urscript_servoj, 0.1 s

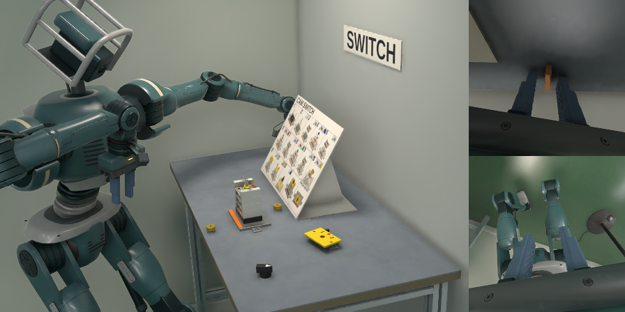R joints 111 41 -89 128 -59 92 -92, 276 -120 1023, -17 -1 -99, 0 -100 1, 33. L joints 85 93 -117 48 125 -44 -27, 289 811 818, 37 21 -91, -51 86 -1, 26. Torso joints 349. Base. Camera 1269 -998 1586, -56 75 -35, 82 57 -7
servoj([1.9331, 0.7159, -1.5559, 2.2387, -1.0290, 1.6109, -1.6061]) # right
rq_move(178) # right
servoj([1.4800, 1.6311, -2.0365, 0.8336, 2.1893, -0.7712, -0.4685]) # left
rq_move(194) # left
set_torso([0.349])
set_base([0.000, 0.000, 0.0000])

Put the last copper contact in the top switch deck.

servoj([1.4752, 1.6245, -2.0448, 0.8255, 2.2060, -0.7672, -0.4777]) # left
set_base([0.000, 0.000, 0.0001])
